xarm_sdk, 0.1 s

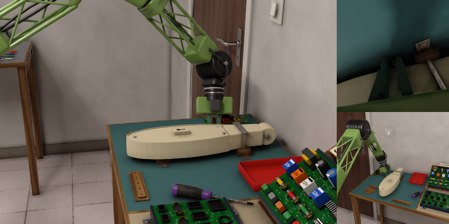R 977 17 808, -9 -42 -90, 98 -20 0, 14. Base. Camera 583 -1249 1414, 18 92 -36, 98 -19 0
arm.set_servo_cartesian([977.5, 17.5, 808.5, 180.0, 25.6, 78.5])
arm.set_gripper_position(116)
base.move(0.0, 0.0, 0.0)

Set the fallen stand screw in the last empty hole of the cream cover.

arm.set_servo_cartesian([976.8, 14.1, 804.8, 179.7, 26.7, 78.5])
base.move(0.1, -0.1, 0.0)
